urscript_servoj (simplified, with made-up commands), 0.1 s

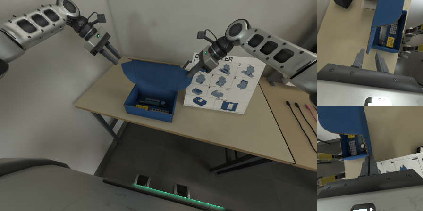R joints 81 25 -75 68 104 -74 -50, 555 -40 997, 0 56 -83, 100 -2 -1, 2. L joints 88 55 -80 66 117 -82 -82, 551 311 1033, 14 -54 -83, -99 -1 -16, 33. Torso joints 426. Base. Head 12 52. Camera 114 15 1293, 61 13 -78, 20 -98 0
right: servoj([1.4111, 0.4339, -1.3151, 1.1810, 1.8164, -1.2990, -0.8710])
right: rq_move(250)
left: servoj([1.5278, 0.9607, -1.4000, 1.1444, 2.0333, -1.4301, -1.4370])
left: rq_move(180)
set_torso([0.426])
set_base([0.000, 0.000, 0.0000])
set_head([0.2053, 0.9011])

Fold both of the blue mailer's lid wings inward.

right: servoj([1.4111, 0.4339, -1.3146, 1.1810, 1.8176, -1.2998, -0.8714])
right: rq_move(255)
left: servoj([1.5412, 0.8244, -1.4137, 0.9152, 2.0528, -1.5798, -1.4732])
left: rq_move(189)
set_base([0.000, 0.000, 0.0003])
set_head([0.2061, 0.8983])
